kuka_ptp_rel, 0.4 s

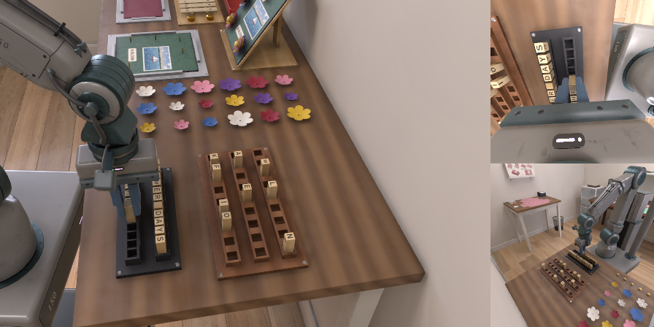R joints 16 -12 14 140 4 52 -105, 318 1 56, 1 -1 -100, -98 -19 0, 13. Torso joints 316. Camera 495 -490 611, 1 73 -68, 100 1 3

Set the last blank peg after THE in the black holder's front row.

PTP_REL {A1 -0.14, A2 1.34, A3 0.21, A4 1.22, A5 -0.26, A6 -2.53, A7 0.46}
GRIP(0.0)
